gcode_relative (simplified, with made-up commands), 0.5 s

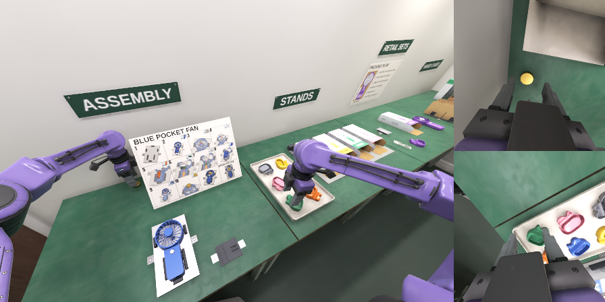R 421 -301 102, 0 0 -100, 100 -3 0, 53. L 644 342 51, -1 -1 -100, -96 -28 1, 58. Base. Camera 135 -13 596, 76 -12 -64, -15 -99 0

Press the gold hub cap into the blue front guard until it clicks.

T2 G91 G1 X0.8 Y0.4 Z-1.9
